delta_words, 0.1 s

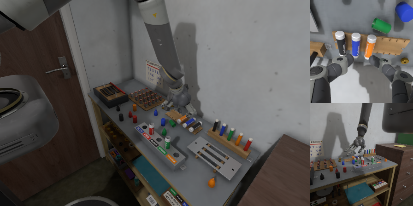R 162 482 641, 33 91 25, -67 4 74, 31, tips 0 -28 176, 30 124 157, 0 26 178, -30 125 157. Base. Camera 584, 1 55 83, 100 -2 0

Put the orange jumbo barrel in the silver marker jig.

R right 6 down 4 away 11 tipnear 3 tipleft 3 close 1t500501500i500500500m500499500r500500500 B500500500
